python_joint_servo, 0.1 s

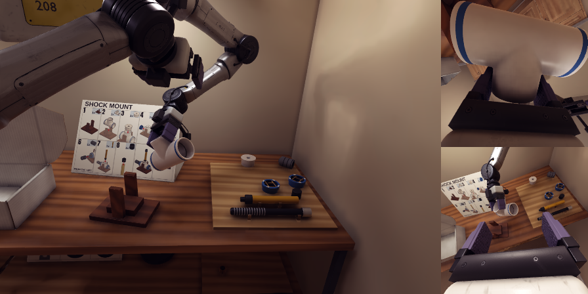R joints 48 21 -64 122 -88 67 -37, 296 78 458, -44 72 -53, 85 52 0, 94. L joints 25 67 -123 131 -82 -41 59, 102 180 232, 45 -74 -50, 82 12 56, 70. Torso joints 735. Base. Camera 719 -272 539, -59 71 -39, 75 65 6
right.servo_j([0.829, 0.373, -1.119, 2.122, -1.532, 1.173, -0.647])
right.gripper.move(0.094)
left.servo_j([0.442, 1.168, -2.144, 2.279, -1.429, -0.708, 1.037])
left.gripper.move(0.070)
torso.move(0.735)
base.move(0.000, 0.000, 0.000)

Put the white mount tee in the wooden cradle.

left.servo_j([0.359, 1.061, -2.101, 2.316, -1.331, -0.788, 1.152])
left.gripper.move(0.060)
